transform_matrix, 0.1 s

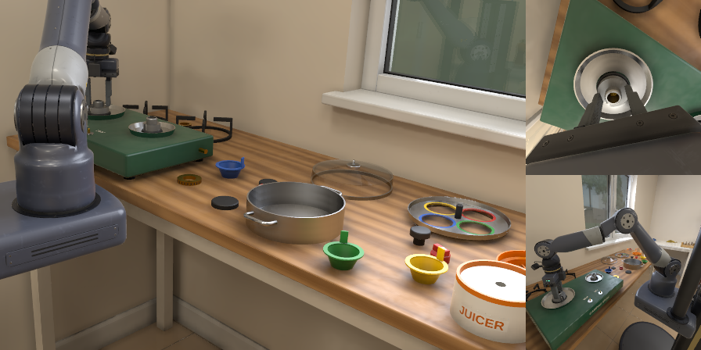R 411 489 958, 0 -1 -100, 78 -63 0, 43. Base. Camera -404 -1068 1350, 65 69 -33, 74 -67 5
matrix: 0.628 0.778 -0.004 0.411 0.778 -0.629 -0.005 0.489 -0.007 0.000 -1.000 0.958; gripper: 0.043
base: 0.000 0.000 0.000

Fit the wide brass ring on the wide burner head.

matrix: 0.629 0.778 -0.002 0.410 0.778 -0.629 -0.005 0.490 -0.005 0.002 -1.000 0.960; gripper: 0.044
